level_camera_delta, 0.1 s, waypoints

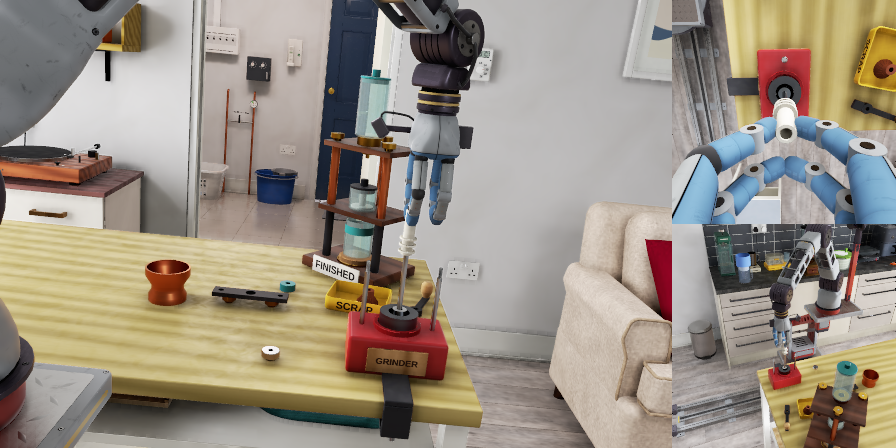R 150 211 867, 1 100 1, 1 -1 100, 10, tips 18 -11 147, 18 15 147, -18 6 143, -18 -6 143. Base. Camera 454, 3 26 96, 100 -10 0

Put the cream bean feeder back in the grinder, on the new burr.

R500520500500500500490t500513493i500480491m500490495r500510495 B500500500
